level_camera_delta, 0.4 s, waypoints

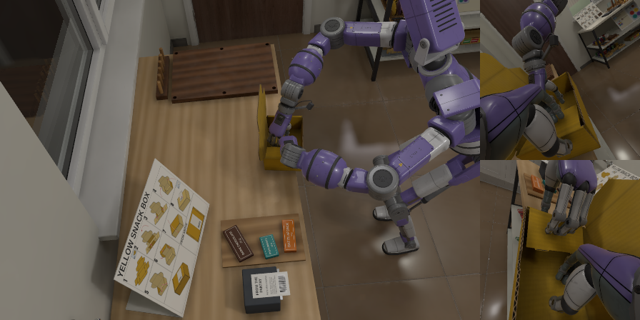R 68 1410 1152, 7 99 9, -62 12 -78, 30, tips 15 25 124, 21 69 125, 4 69 125, -13 70 122. L 92 1357 1037, -2 99 16, 7 16 -98, 38, tips 15 -19 124, 21 -72 125, 4 -72 125, -12 -73 121. Base. Camera 1429, -6 80 60, 100 7 0

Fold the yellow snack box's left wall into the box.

R505513504503499497501t500500501i501502501m500500500r500500500 L491518497492510499499t500502500i500506500m500499501r500507500 B500500500
